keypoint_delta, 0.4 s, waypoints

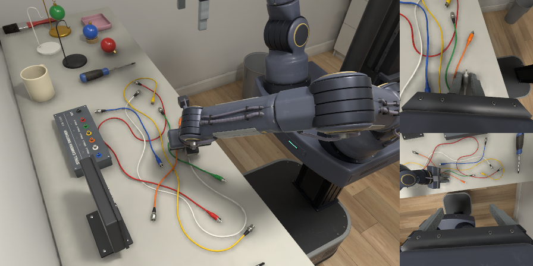R -8 374 772, 0 100 0, -45 0 89, 110. L -14 705 631, -11 86 50, 98 0 21, 21. Base. Camera 1521, 3 72 70, 100 -4 0

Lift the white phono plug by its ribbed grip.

R500500500 L500499500479499494520499503 B500500500
